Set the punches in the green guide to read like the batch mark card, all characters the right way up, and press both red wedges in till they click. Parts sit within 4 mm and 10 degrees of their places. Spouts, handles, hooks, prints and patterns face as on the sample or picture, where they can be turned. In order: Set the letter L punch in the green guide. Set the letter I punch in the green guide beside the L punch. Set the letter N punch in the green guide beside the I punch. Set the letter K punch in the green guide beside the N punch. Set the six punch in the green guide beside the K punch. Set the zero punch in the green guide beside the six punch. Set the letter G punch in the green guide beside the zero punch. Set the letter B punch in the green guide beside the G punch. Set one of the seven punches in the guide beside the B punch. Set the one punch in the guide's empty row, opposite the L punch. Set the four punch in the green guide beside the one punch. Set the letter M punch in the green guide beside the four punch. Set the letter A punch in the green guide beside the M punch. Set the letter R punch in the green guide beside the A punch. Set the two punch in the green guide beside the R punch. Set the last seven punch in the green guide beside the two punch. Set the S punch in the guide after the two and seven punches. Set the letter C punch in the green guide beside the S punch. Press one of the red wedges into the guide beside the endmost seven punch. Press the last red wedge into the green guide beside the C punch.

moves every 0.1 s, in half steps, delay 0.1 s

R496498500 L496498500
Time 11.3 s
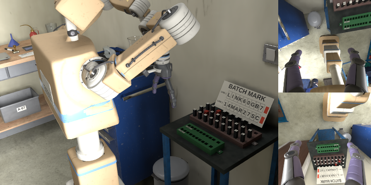C527 R513640514500600500454500589126t500426646i500574647e523556463 L504637595500600500546500411126t500575646i500426647e453555616

R496492500e509508504 L496492500
R497478501e523514506 L497478501e504488500
R497462501e528510511 L497462501e505476503
R496452500e524496511 L497452501e504466500
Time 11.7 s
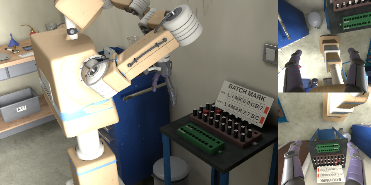C527 R513636514500600500454500589126t500426646i500574647e525557463 L504634595500600500546500411126t500575646i500426647e453554616

R496448500e510476507 L496448500e503462497
R496452500e503466503 L494454499e504466500
R496458500e503464503 L494460499e506470501
R496472500e505468504 L496472500e509476504
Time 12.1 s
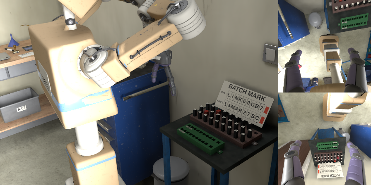C527 R513626514500600500454500589126t500426646i500574647e528552464 L504624595500600500546500411126t500575646i500426647e453546617

R497488501e505484504 L497486501e509490504
hold
L497498501
hold
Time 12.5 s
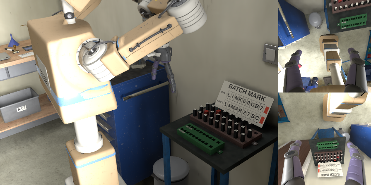C527 R513624514500600500454500589126t500426646i500574647e528548464 L504621595500600500546500411126t500575646i500426647e455542618

hold
B500500501
B500499506
B500499514
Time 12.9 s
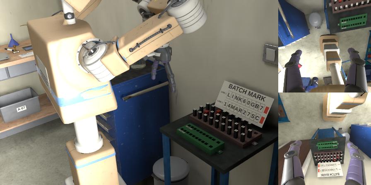C527 R513624515500600500454500589126t500426646i500574647e528548464 L504621595500600500546500411126t500575646i500426647e454542618

B500498523
B500497533
B500496542
R496496500 B500495549
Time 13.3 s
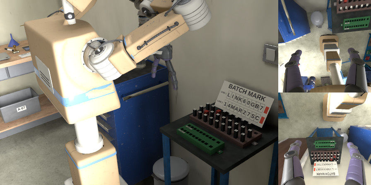C527 R515624521500600500447500585126t500426646i500574647e533548471 L498621601500600500554500416126t500575646i500426647e448542619

B499494558
B499494564
B500493569
B500492574
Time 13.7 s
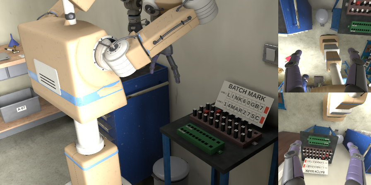C527 R515624534500600500432500574126t500426646i500574647e542548487 L485621610500600500568500427126t500575646i500426647e434542619

B500492578
B500493578
B500493578
B500492580
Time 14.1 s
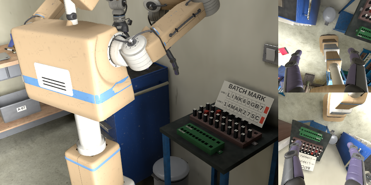C527 R513624552500600500417500555126t500426646i500574647e550548512 L466621618500600500583500445126t500575646i500426647e414542615

B500492577
B500492575
B500493570
B500494567
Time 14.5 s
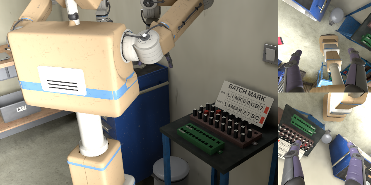C527 R507624569500600500406500534126t500426646i500574647e552548539 L445621622500600500594500466126t500575646i500426647e395542606

B500494562
B500494554
B500495546
B500497537
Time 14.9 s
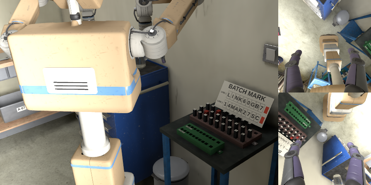C527 R499624580500600500401500517126t500426646i500574647e549548560 L429621621500600500599500483126t500575646i500426647e382542596

B499497530
B499498521
B500499510
hold
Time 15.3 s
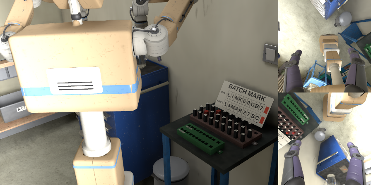C527 R495624584500600500400500509126t500426646i500574647e546548570 L422621620500600500600500491126t500575646i500426647e376542590

hold
hold
hold
hold
R504508500500498500500t500512500i500488500e503500497
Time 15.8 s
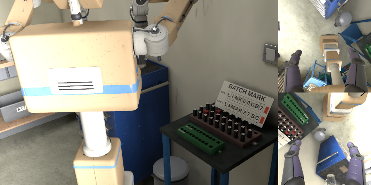C527 R495624585500600500400500509126t500426646i500574647e546548571 L422621620500600500600500492126t500575646i500426647e376542590

R515522505500496500500e508500493
R531540510500494500500t500511500i500489500e517502488
R547556517500490500500t500507499i500490499e525504483
R560564517502488501500t500506500i500489500e531512481
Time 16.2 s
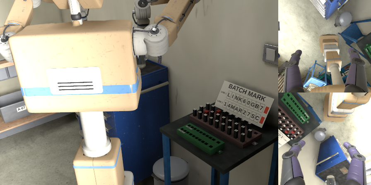C527 R499629586500600499400500506108t500437646i500562647e548548569 L422621620500600500600500492126t500575646i500426647e376542590

R570566515502488501500t500505500i500489500e541530484
R576564511503490499500t500506500i500488500e547544484
R582562505501488498500t500507500i500489500
R582556498501488498500t500508500i500489500
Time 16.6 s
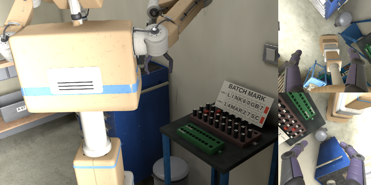C527 R514644590499600500400499497088t500444646i500549647e557554564 L422621620500600500600500492126t500575646i500426647e376542590

R585554493503490499500t500508500i500488500
R587550488503490499500t500508500i500488500
R588546481501488498500t500508500i500488500
R590546473501488498500t500508500i500488500
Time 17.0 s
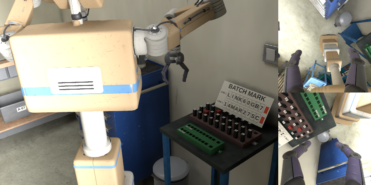C527 R534657589499600500401499488065t500454646i500536647e569565555 L422621620500600500600500492126t500575646i500426647e376542590

R586544467501488498500t500511500i500487500
R584542462501488498500t500512500i500489500
R584540457501488498500t500512500i500494500e530546430
R580536451501488498500t500512500i500496500e524550429
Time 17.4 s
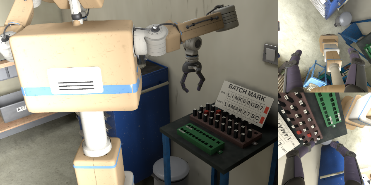C527 R553668583499600500402499479039t500466646i500522647e577574541 L422621620500600500600500492126t500575646i500426647e376542590

R579536444501488498500t500503499i500497499
R577536439501488498500t500509497i500485495
R572534434501486498500t500505500i500500499
R570532431501484498500t500511497i500487495
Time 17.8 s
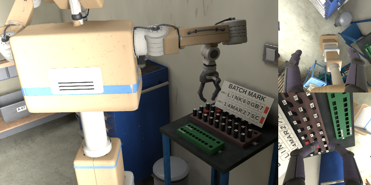C527 R571677571499600500404499471023t500476645i500516646e581583524 L422621620500600500600500492126t500575646i500426647e376542590

R564530428501484498500t500501501i500507502
R561528425501484498500
R559528419501482498500t500497502
R555522420501482498500
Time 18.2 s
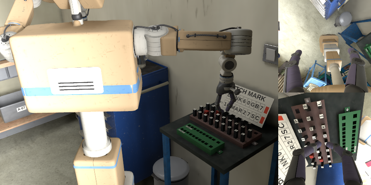C527 R587684555499600500409499459015t500482645i500514645e581588509 L422621620500600500600500492126t500575646i500426647e376542590

R550518422499482497500
R540512433499482497500
R529504447501484498500
R519500465501488498500
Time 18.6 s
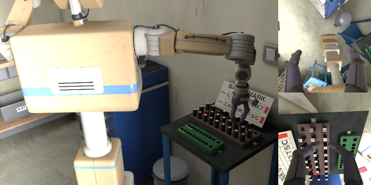C527 R598689539500600500415500447020t500481646i500518646e578589499 L422621620500600500600500492126t500575646i500426647e376543590

R510498478500494500500
R503496488500498500500
hold
hold
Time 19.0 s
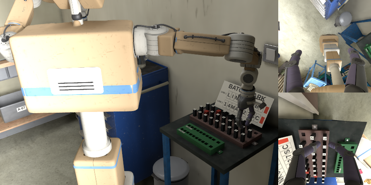C527 R601690534500600500418500443020t500481646i500518646e578588496 L422621620500600500600500492126t500575646i500426647e376543590

hold
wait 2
R495494497
hold
hold
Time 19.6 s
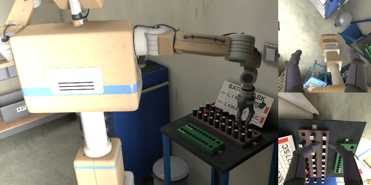C527 R601689534500600500418500443020t500481646i500518646e578588495 L422621620500600500600500492126t500575646i500426647e376543590

hold
R496514498
R496534498
R497552501e514494551
R496560498e516494565
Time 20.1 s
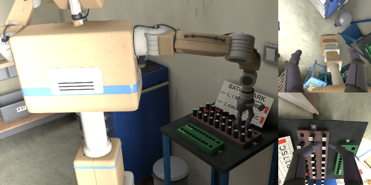C527 R601694534500600500418500443020t500481646i500518646e578589498 L422621620500600500600500492126t500575646i500426647e376543590

R496546498e512498556
R496528498501498498500
R495510496
hold
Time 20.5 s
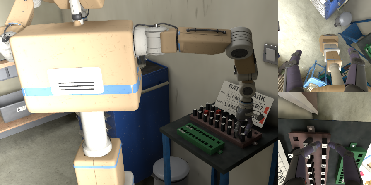C527 R601705534500600500418500442020t500481646i500518646e581588509 L422621620500600500600500492126t500575646i500426647e376543590

hold
R498496499
Rt500505500i500496500
hold
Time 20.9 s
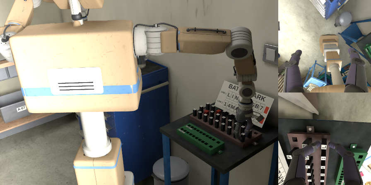C527 R601705534500600500419500442020t500481646i500518646e581588509 L422621620500600500600500492126t500575646i500426647e376543590

Rt500505500i500496500
Rt500505500i500496500
Rt500501500i500496500
Rt500506497i500491496
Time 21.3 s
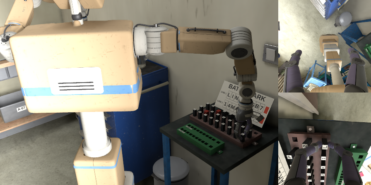C527 R601705534500600500419500442012t500486646i500514647e581588509 L422621620500600500600500492126t500575646i500426647e376543590

Rt500519490i500473485
Rt500530482i500460472
R498492499t500532480i500457469
R496478498
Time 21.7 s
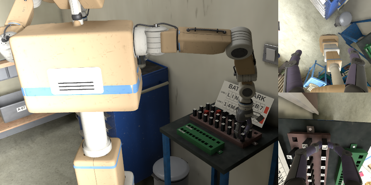C527 R601705534500600500419500442007t500488645i500512645e581588509 L422621620500600500600500492126t500575646i500426647e376543590

R496460498
R496434498e494478464 Le506502501
R493416501
R478428510
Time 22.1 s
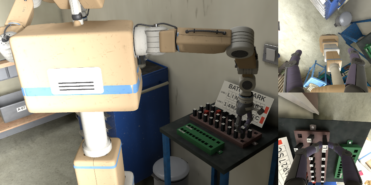C527 R601695534500600500419500442007t500489645i500512645e580585502 L422621620500600500600500492126t500575646i500426647e376543590

R460450524
R440474538
R424492549
R417496554
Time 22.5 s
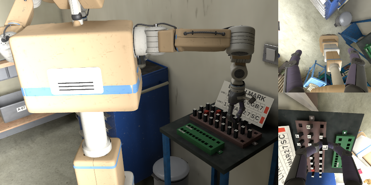C527 R591686540501600500419501442007t500489645i500512645e579583498 L422621620500600500600500492126t500575646i500426647e376543590

R416496553
R417496552
R417496552
R417496552
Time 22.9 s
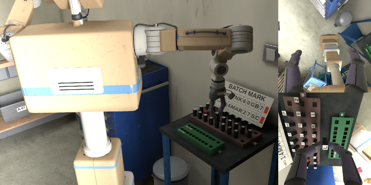C527 R573686553501600500419501442007t500489645i500512645e581584508 L422621620500600500600500492126t500575646i500426647e376543590

R416498553
R421498552
R423496548
R435498540e486508577
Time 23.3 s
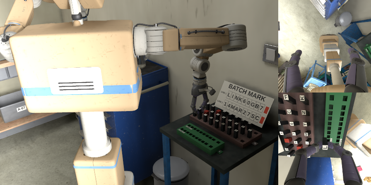C527 R555686565501600500419501442007t500489645i500512645e581588525 L422621620500600500600500492126t500575646i500426647e376543590

R449506529e486506564
R470524517e486514544
R487542505e489520528
R496540500
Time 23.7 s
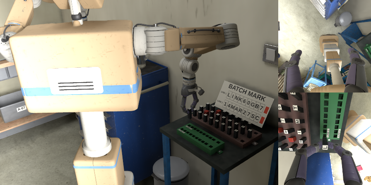C527 R546691571501600500419500442007t500489645i500512645e578590539 L422621620500600500600500492126t500575646i500426647e376543590

R499526497
R499510497
R496500498
R496496498
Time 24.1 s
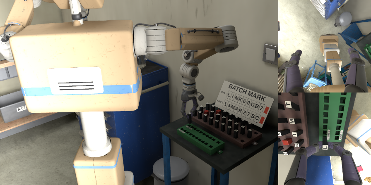C527 R546696571500600500419500442007t500489645i500512645e577593541 L422621620500600500600500492126t500575646i500426647e376543590

hold
hold
R496504498
R496512498500502500500
R496522500
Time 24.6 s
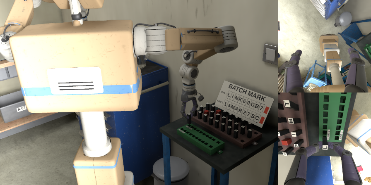C527 R546697571500600500418500442007t500489645i500512645e577593541 L422621620500600500600500492126t500575646i500426647e376543590

R498530499
R499526497
R499520497
R499510497
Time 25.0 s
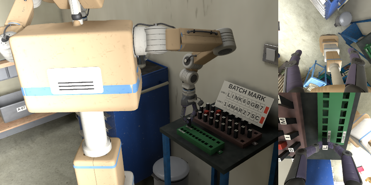C527 R546704571500600500418500443007t500489645i500512645e575597543 L422621620500600500600500492126t500575646i500426647e376543590

hold
hold
R498498499t500523487i500465479
R498500499t500508497i500487495
Rt500499500i500501500
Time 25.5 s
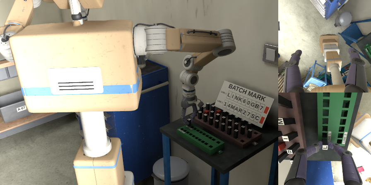C527 R546705571500600500418500443007t500489645i500512645e575598544 L422621620500600500600500492126t500575646i500426647e376543590

R499490497t500497500i500503500
R499476497t500497500i500503500
R498462499
R504458502
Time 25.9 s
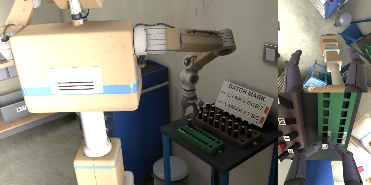C527 R546703571500600500418500443014t500485645i500515646e576597543 L422621620500600500600500492126t500575646i500426647e376543590

R515462507t500499500i500501500
R535476514t500498500i500502500
R553490523
R564496528t500498501i500502501
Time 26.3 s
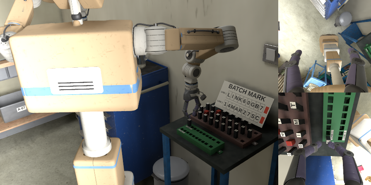C527 R551696573500600500418500443016t500484645i500516646e577593540 L422621620500600500600500492126t500575646i500426647e376543590

R568498529
R553498523
R537502515
R521520507
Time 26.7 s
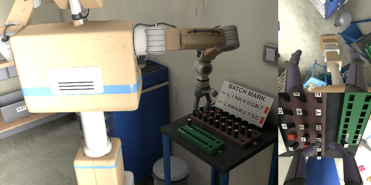C527 R565696579500600500418499443020t500482646i500519647e578592539 L422621620500600500600500492126t500575646i500426647e376543590

R508538502e490516522
R500536500e490514522
R498526499e492512518
R497512497
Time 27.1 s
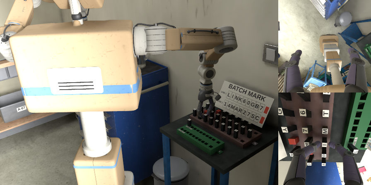C527 R568703581500600500418500443020t500482646i500519647e576595543 L422621620500600500600500492126t500575646i500426647e376543590

hold
hold
hold
Rt500506500i500495500
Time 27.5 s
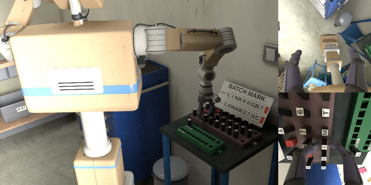C527 R568705581500600500418500443020t500482646i500519647e576595543 L422621620500600500600500492126t500575646i500426647e376543590

hold
Rt500506500i500494500
Rt500506500i500494500
Rt500507497i500490496
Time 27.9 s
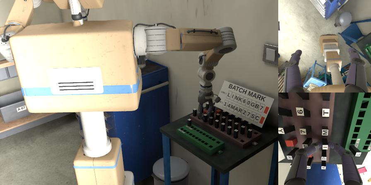C527 R568705581500600500418500443012t500487647i500515647e576595543 L422621620500600500600500492126t500575646i500426647e376543590

Rt500520490i500472485
Rt500530481i500458470
Rt500532478i500455466
R498494499t500532479i500454466
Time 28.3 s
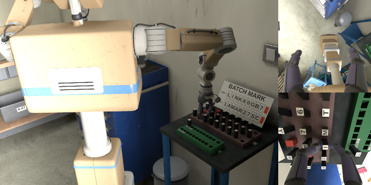C527 R568705581500600500418500443007t500489646i500513646e576595543 L422621620500600500600500492126t500575646i500426647e376543590

R498478499
R497460497
R492446494
R485442489
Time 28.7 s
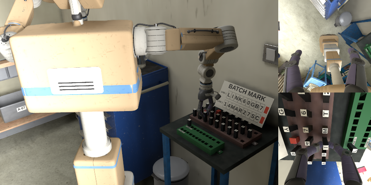C527 R568700581500600500418500443007t500490645i500513646e577594542 L422621620500600500600500492126t500575646i500426647e376543590

R471462478
R454484466
R441494457
R436496453
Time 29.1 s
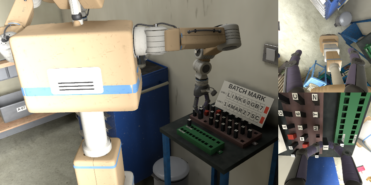C527 R560694575500600500418500443007t500490645i500513646e579590537 L422621620500600500600500492126t500575646i500426647e376543590

R444498459
R457502469
R473508481
R487514490
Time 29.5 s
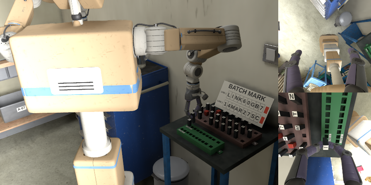C527 R550694568501600500418501443007t500490645i500513646e579592536 L422621620500600500600500492126t500575646i500426647e376543590

R494508495
hold
hold
hold
R499504497
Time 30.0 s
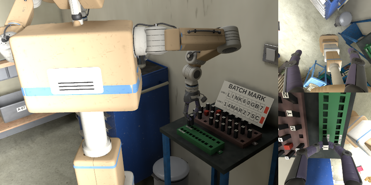C527 R549696567500600500418500443007t500490645i500513646e578593536 L422621620500600500600500492126t500575646i500426647e376543590

R498514499
R498524499
R498530499
R499528497
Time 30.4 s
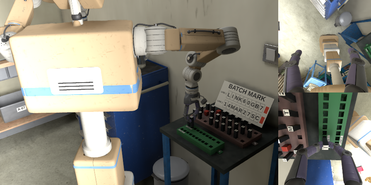C527 R549700567500600500418500443007t500490645i500513646e578594538 L422621620500600500600500492126t500575646i500426647e376543590

R501520498
R501510498
hold
hold
